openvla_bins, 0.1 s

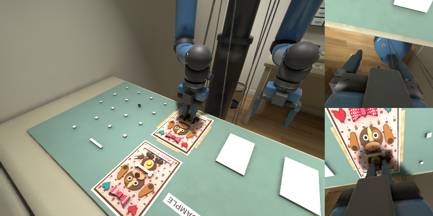R 104 25 619, -2 79 62, -80 -38 46, 20. L 387 32 586, -1 81 59, -80 -36 47, 94. Base. Camera 423, 1 -81 -59

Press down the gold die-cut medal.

126 126 130 131 127 129 54 128 128 128 128 128 128 255 128 128 128
